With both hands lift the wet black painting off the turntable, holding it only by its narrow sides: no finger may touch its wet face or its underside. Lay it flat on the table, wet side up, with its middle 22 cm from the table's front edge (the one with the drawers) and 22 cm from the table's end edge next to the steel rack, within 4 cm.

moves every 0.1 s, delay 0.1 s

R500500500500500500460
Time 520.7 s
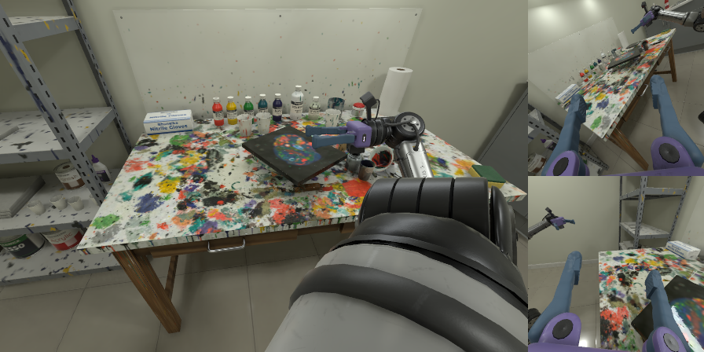C538 R525569374400507502504526597100e585605304 L394574295566507575573519434100e398599190

R501502505498502500460
R504504513496506499460
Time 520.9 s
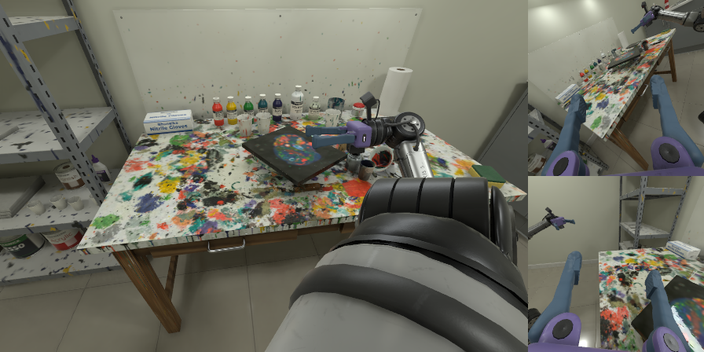C538 R525569375400507503505527596100e585605304 L394574295566507575573519434100e398599190

R507508525492512498500
R511512537487518498500
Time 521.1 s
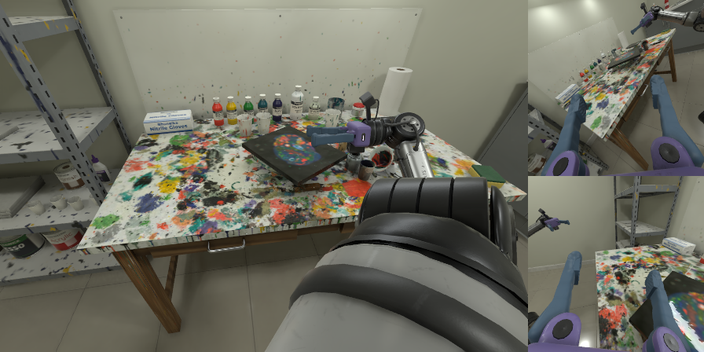C538 R527571380401509511513532594100e586604304 L394574295566507575573519435100e398599190

R514515546484522497500
R515517550483525496460
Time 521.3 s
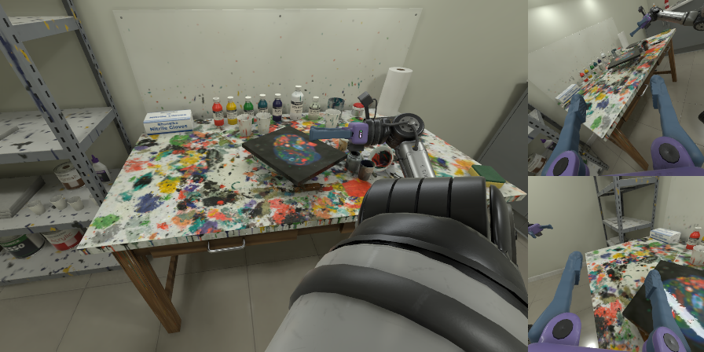C538 R530574390404513525529543586079e588603305 L394574295566507575573519435100e398599190

R516517551483526496471
R516518551483526497500
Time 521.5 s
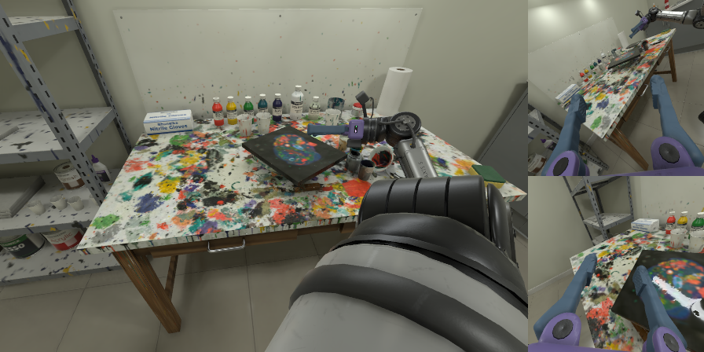C538 R533578401411521541545552572050e590600306 L394574295566507575573519435100e398599190

R516517551483525497500
R517515550482525496500
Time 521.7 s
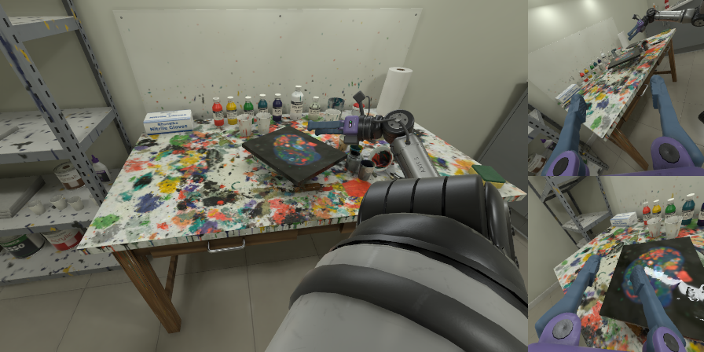C538 R537582413421529553558560555050e592596310 L394574295566507575573519435100e398599190

R517512550482526496500
R517509550482526496500
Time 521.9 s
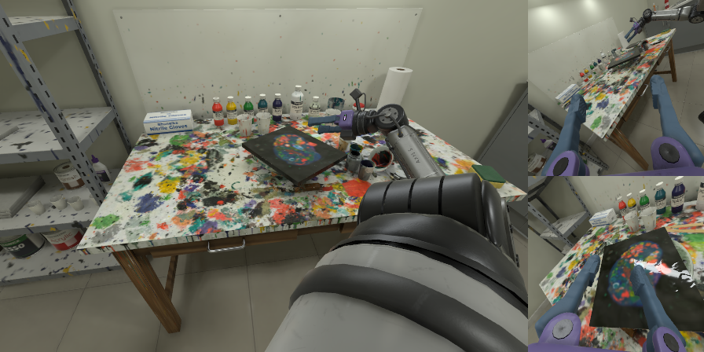C538 R541584424433539563569564534050e595589315 L394574295566507575573519435100e398599190

R517510550482526496500
R517514550483526496500
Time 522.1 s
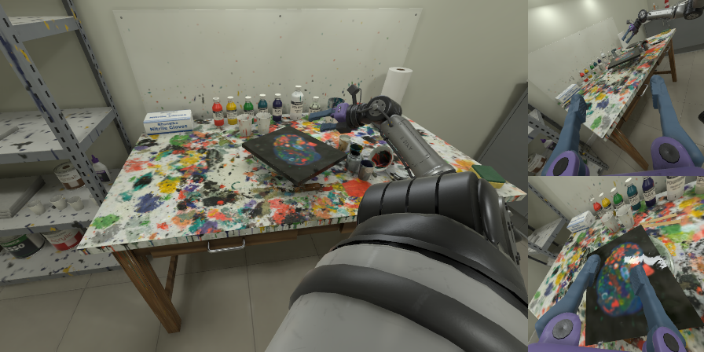C538 R544587435446550568575565511050e595581323 L394574295566507575573519435100e398599190

R517519549483526496500
R516523548482525496500
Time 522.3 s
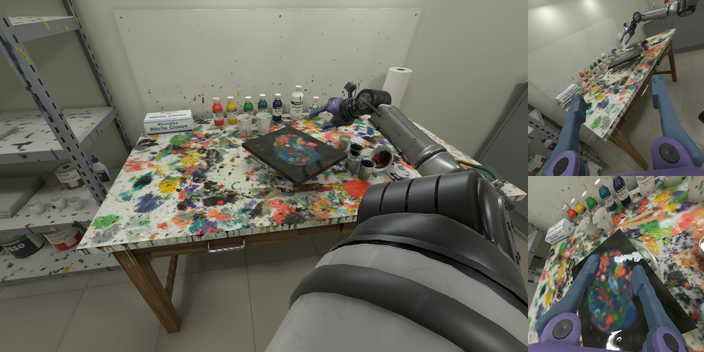C538 R548591446461560570577563488050e593573332 L394574295566507575573519435100e398599190

R514519539485521497500
R511512526491515498500
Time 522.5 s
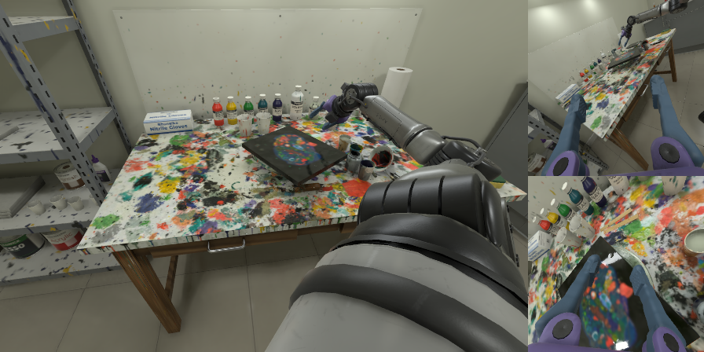C538 R551595455474569567575559469050e589564341 L394574295566507575573519435100e398599190

R508509518493511498500
R506509516494509498500e485460519
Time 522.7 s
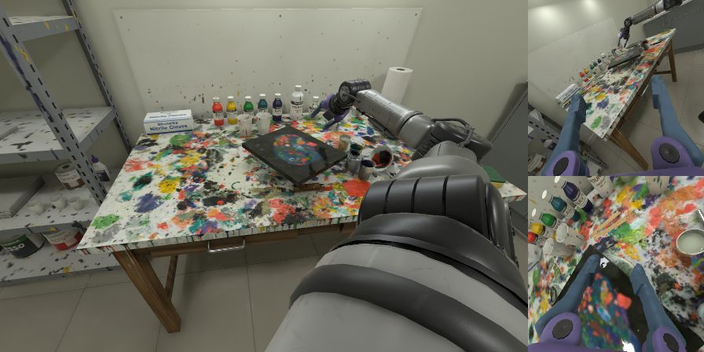C538 R553598459480573565572556459050e585557346 L394574295566507575573519435100e398599190

R503511515494508499500e477450522
R507509514494509499500
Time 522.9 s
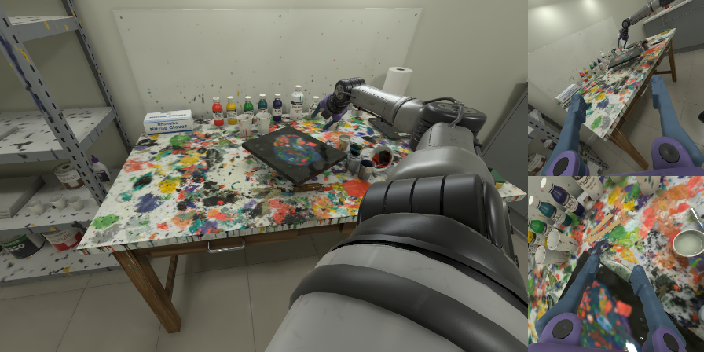C538 R553601462484576563570553452050e581547351 L394574295566507575573519435100e398599190

R511503516495509498500
R506504514495507498500
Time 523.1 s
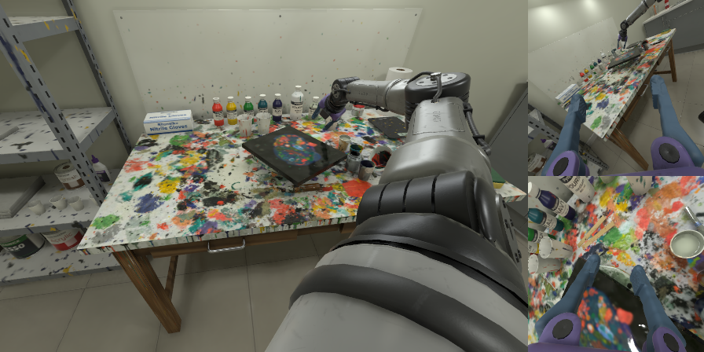C538 R556601466490579561567550446050e572538356 L394574295566507575573519435100e398599190

R500505508497504500500
R499503502
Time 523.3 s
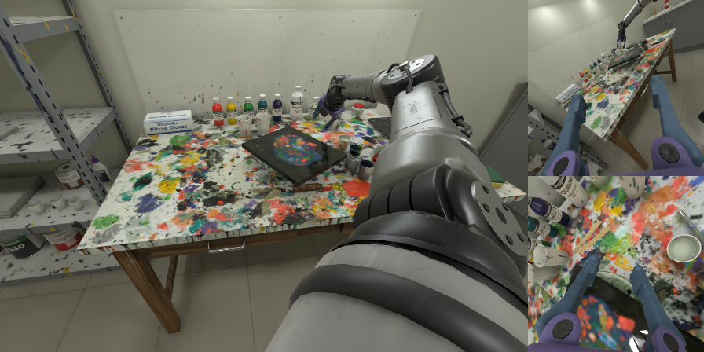C538 R556602468493580559566548442050e566537358 L394575295566507575573519435100e398599190

hold
R500500500
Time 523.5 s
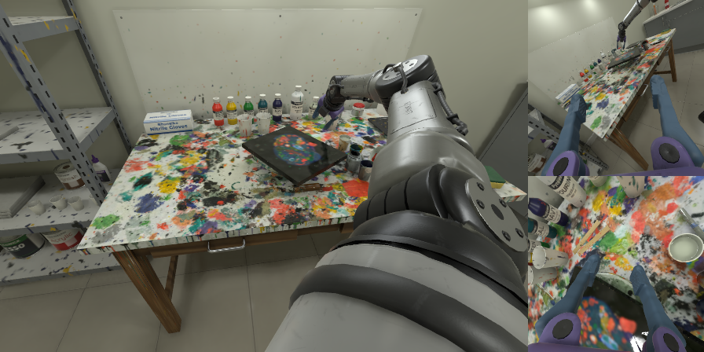C538 R556602468492580559565549442050e566537358 L394574295566507575573519435100e398599190

R500501500
R500501500
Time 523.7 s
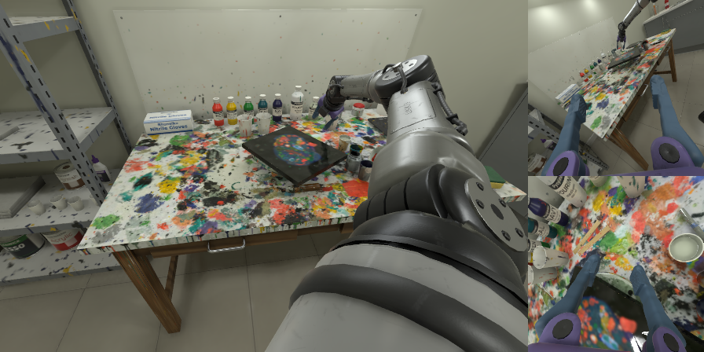C538 R556602468492580559565549442050e566537358 L394575295566507575573519435100e398599190

R500504500e497501501 L500504500e500505500
R500511500e497509501 L500512500e500512500
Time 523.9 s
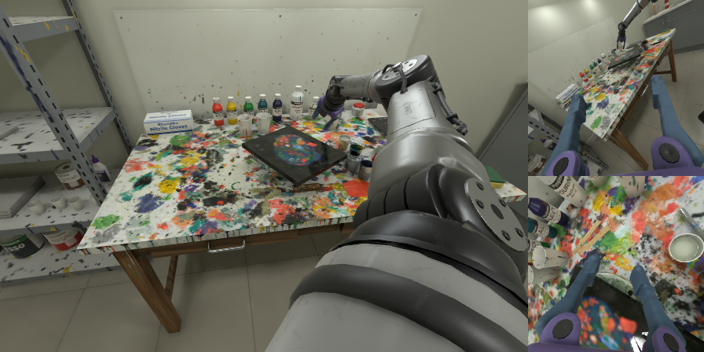C538 R556603468492580559565549442050e565536359 L394574295566507575573520435100e398599190

R500519500e499518500 L500519500e500518500
R501525500e499522501 L500524500e501521500
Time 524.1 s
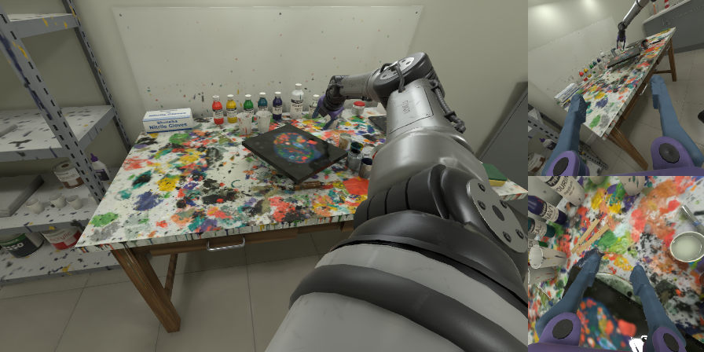C538 R556603468492580559565549442050e565536359 L394575295566507575573519434100e398599190

R500525500e499522501 L500524500e501522500
R499522500e499521500 L500522500e500521500
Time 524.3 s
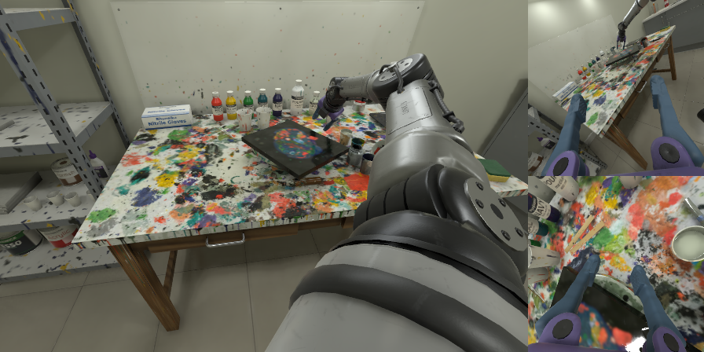C538 R556604468492581559565549442050e565537359 L394576295566507575573519434100e399600190

R500520500e500521500 L500520500e500520500
R501519500e500520500 L500519500e500519500
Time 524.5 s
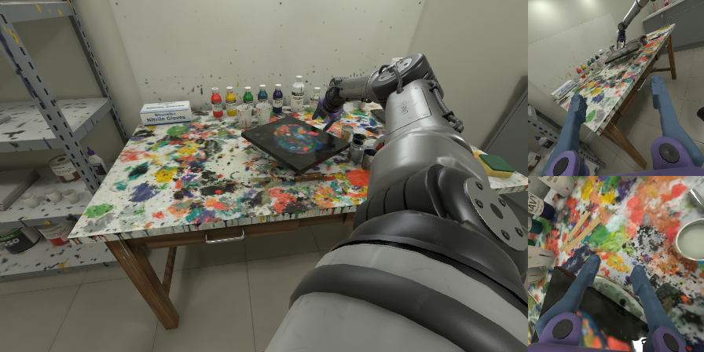C538 R556604468492580559565549442050e565537359 L394576295566507575573519435100e399600190

R501516500e501518499 L500516500e499518501
R500508500e502513499 L500509500e498513501
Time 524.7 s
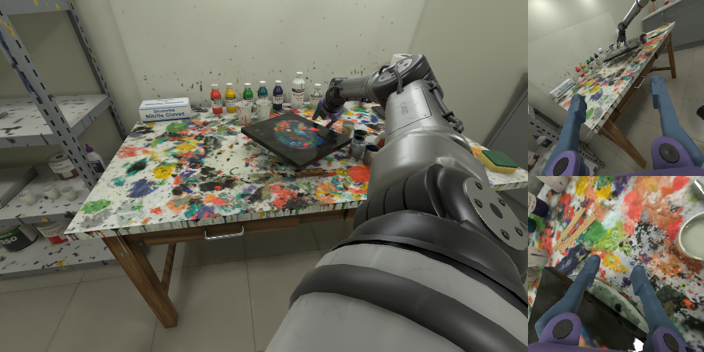C538 R556603468492580559565549442050e565536359 L394576295566507575573519434100e399600190

hold
hold
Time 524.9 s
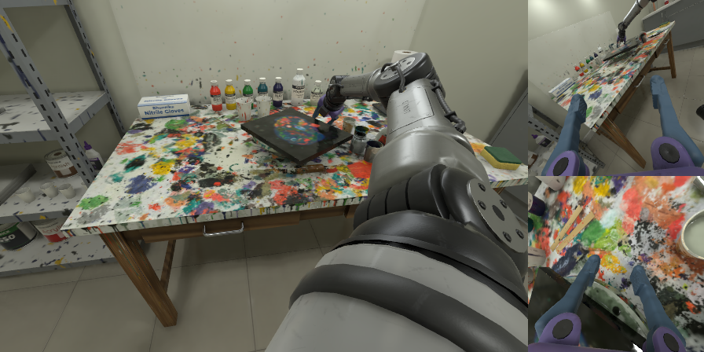C538 R556602468492580559565549442050e565536358 L394574295566507575573519434100e398599190

hold
R499501500
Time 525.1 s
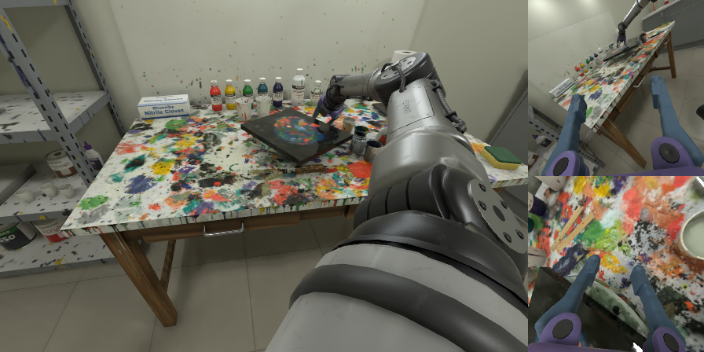C538 R556602468492580559565549442050e565536358 L394574295566507575573519434100e398599190

hold
R500501499499501501500
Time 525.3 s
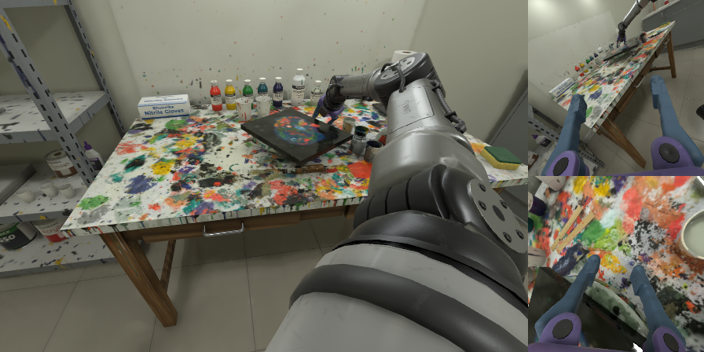C538 R556602468492580559565549442050e565536359 L394574295566507575573519435100e398599190

R501502498498502503500
R500502496496503506500
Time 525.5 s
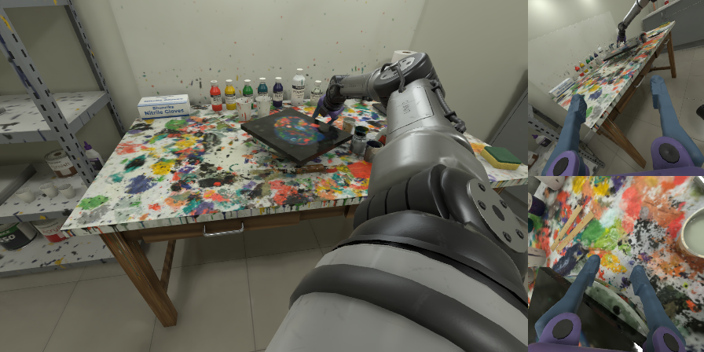C538 R556603468492581558563549440050e565536359 L394574295566507575573519435100e398599190

R500503493494504508500
R497503491494503508500
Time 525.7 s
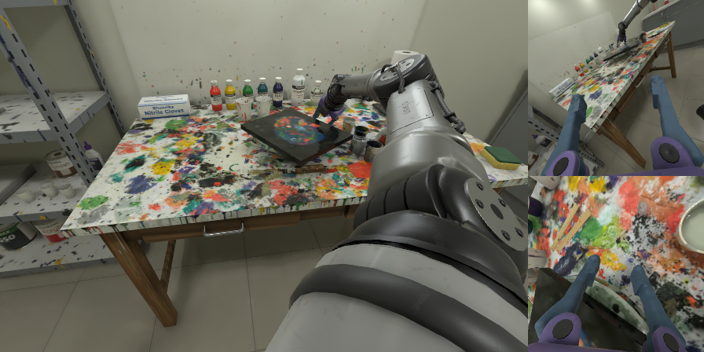C538 R556603466488583554558550436050e565537359 L394574295566507575573519435100e398599190

R493502490496503506500
R488501488498503503500
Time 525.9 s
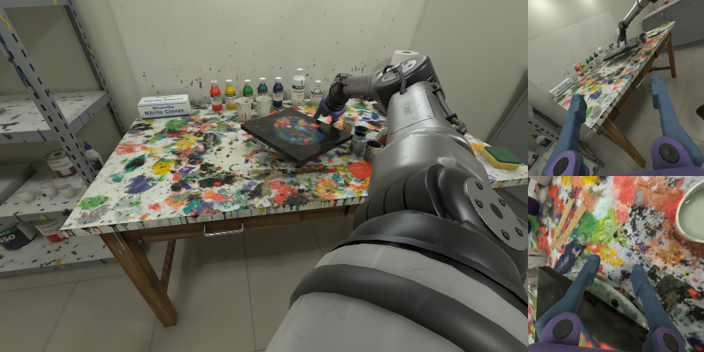C538 R555604464485584552555551433050e567537358 L394574295566507575573519435100e398599190

R484501484
R479500482
